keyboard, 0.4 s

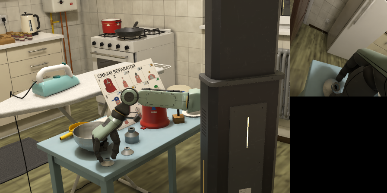R -188 693 1315, 1 100 0, -92 1 -39, 18, tips 19 30 148, 20 82 150, 8 52 89, -13 49 79. Base. Camera 723, -2 32 95, 100 5 0

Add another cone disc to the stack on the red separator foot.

> f2 x4 thumb -1 -1 2 index 0 -1 1 middle 0 0 2 ring 0 -1 2
